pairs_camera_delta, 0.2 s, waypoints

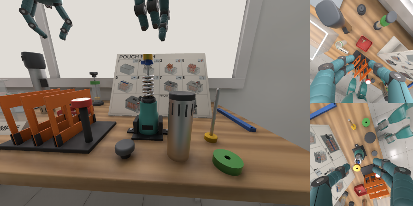R 4 -159 216, 0 96 27, -37 25 -89, 53, tips 0 -35 145, 12 35 146, -12 34 146. L -347 -236 350, 1 96 26, 85 -15 51, 32, tips 0 25 146, 12 -24 147, -12 -24 146. Base. Camera 165, 0 -97 -26

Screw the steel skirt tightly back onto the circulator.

R: position x=+25 y=+7 z=-33 rotation rx=-0.5 ry=-23.1 rz=-6.4 grip=+4 thumb thumb_x=+0 thumb_y=-2 thumb_z=+0 index index_x=+0 index_y=+2 index_z=+0 middle middle_x=+0 middle_y=+2 middle_z=+0 | L: position x=+0 y=+0 z=+0 grip=+1 thumb thumb_x=+0 thumb_y=+0 thumb_z=-1 index index_x=+0 index_y=-1 index_z=+0 middle middle_x=+0 middle_y=+0 middle_z=+0 | base forward=+0 left=+0 turn_left=+0.0
